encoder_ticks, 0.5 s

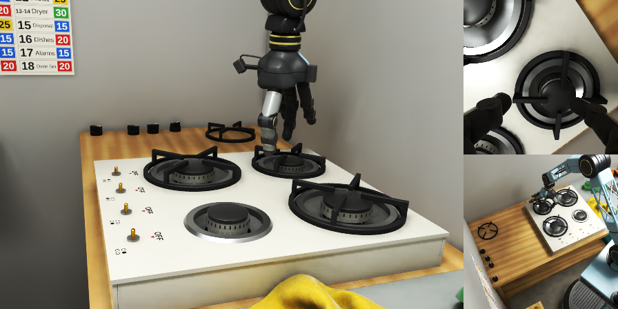R joints 11 39 2 101 3 36 -38, 742 -109 132, 6 4 -100, 90 43 7, 76, tips 0 -51 176, 30 124 157, 0 49 178, -30 123 159. Torso joints 590. Camera 110 -737 365, 60 74 -30, 78 -62 4
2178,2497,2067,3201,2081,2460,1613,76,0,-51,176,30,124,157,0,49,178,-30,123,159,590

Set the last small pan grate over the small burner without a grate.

2061,2533,2059,3123,2072,2500,1723,58,0,-45,176,30,124,156,0,43,178,-30,125,157,589
